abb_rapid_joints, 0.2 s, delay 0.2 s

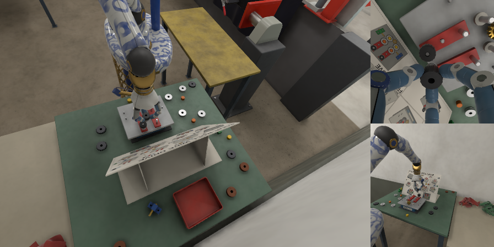R joints 41 36 41 94 -28 60 -113, 540 -106 149, 0 -2 -100, -52 85 -2, 24, tips 0 -21 146, 17 9 146, -17 9 146. Torso joints 575. Base. Camera 914 -191 725, -42 31 -85, 42 90 12
MoveAbsJ [41.1,36.1,41.3,93.6,-27.8,60.5,-112.6], vmax, fine, tool0;
g_MoveTo 23.9;
Set_thumb [0.0,-20.9,145.9];
Set_index [17.0,9.0,145.9];
Set_middle [-17.4,9.4,146.0];
Set_torso [574.9];
Set_base [0.0,0.0,0.0];

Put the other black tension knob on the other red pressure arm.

MoveAbsJ [40.5,37.3,46.0,96.2,-31.8,59.5,-127.6], vmax, fine, tool0;
g_MoveTo 9.0;
Set_thumb [0.0,-9.7,141.1];
Set_index [2.0,1.0,138.3];
Set_middle [-3.0,0.0,138.0];
